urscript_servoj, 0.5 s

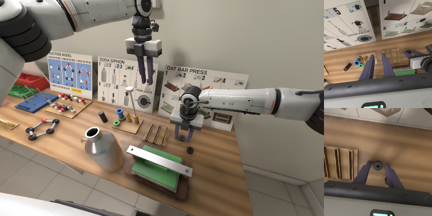R joints 93 12 -108 85 -85 73 -102, 465 -20 17, 0 0 -100, -11 -99 0, 48. L joints 115 20 -109 57 115 -95 25, 580 179 250, 0 0 -100, -15 -99 0, 24. Torso joints 328. Base. Head 12 43. Camera 151 17 502, 72 15 -68, 21 -98 0
servoj([1.6213, 0.2109, -1.8836, 1.4834, -1.4878, 1.2741, -1.7755]) # right
rq_move(159) # right
servoj([2.0100, 0.3506, -1.8971, 0.9883, 2.0009, -1.6630, 0.4428]) # left
rq_move(208) # left
set_torso([0.328])
set_base([0.000, 0.000, 0.0000])
set_head([0.2118, 0.7504])

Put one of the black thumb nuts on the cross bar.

servoj([1.6252, 0.2120, -1.8809, 1.4858, -1.4847, 1.2780, -1.7751]) # right
rq_move(216) # right
